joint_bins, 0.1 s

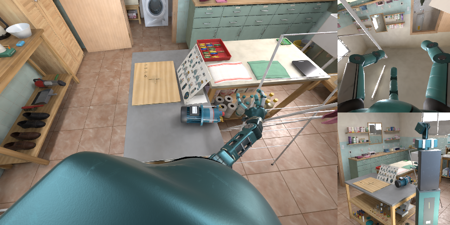R joints 18 28 66 37 -22 -90, 746 -86 302, 88 43 20, -46 63 63, 79, tips 0 -33 153, 66 38 153, -29 17 153. Torso joints 750. Base. Head 34 57. Camera 88 39 852, 45 31 -84, 56 -83 0

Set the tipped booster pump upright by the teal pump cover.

128 128 128 128 128 128 136 128 128 128 128 128 128 128 128 128 121 128 128 128 128 128
